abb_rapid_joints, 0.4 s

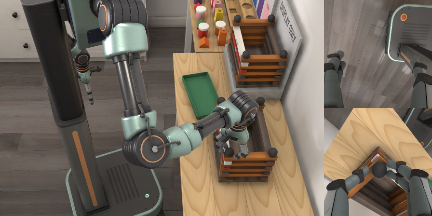R joints -16 49 110 46 -87 -102, 348 -418 983, 0 0 -100, -45 89 0, 32, tips 0 -25 145, 12 24 147, -12 24 146. L joints -41 8 68 13 -27 84, 0 300 677, 0 0 -100, 0 -100 0, 126, tips 0 75 145, 12 -74 147, -12 -74 147. Torso joints 916. Base. Camera -116 -985 2044, 23 59 -77, 93 -36 1
T_ROB_R: MoveAbsJ [-16.5,48.6,110.1,46.1,-87.2,-102.0], vmax, fine, tool0;
T_ROB_R: g_MoveTo 32.5;
T_ROB_R: Set_thumb [0.0,-25.4,145.5];
T_ROB_R: Set_index [11.5,24.1,146.6];
T_ROB_R: Set_middle [-11.5,24.3,146.3];
T_ROB_L: MoveAbsJ [-41.0,7.7,67.7,12.7,-27.1,83.7], vmax, fine, tool0;
T_ROB_L: g_MoveTo 126.1;
T_ROB_L: Set_thumb [0.0,75.1,145.4];
T_ROB_L: Set_index [11.5,-74.1,146.5];
T_ROB_L: Set_middle [-11.5,-74.1,146.5];
Set_torso [915.8];
Set_base [0.0,0.0,0.0];

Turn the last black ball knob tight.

T_ROB_R: MoveAbsJ [-16.0,47.6,110.2,45.0,-87.9,-156.8], vmax, fine, tool0;
T_ROB_R: Set_thumb [0.0,-25.5,145.4];
T_ROB_R: Set_index [11.5,23.6,146.7];
T_ROB_R: Set_middle [-11.5,23.8,146.4];
Set_base [-0.1,0.1,0.0];
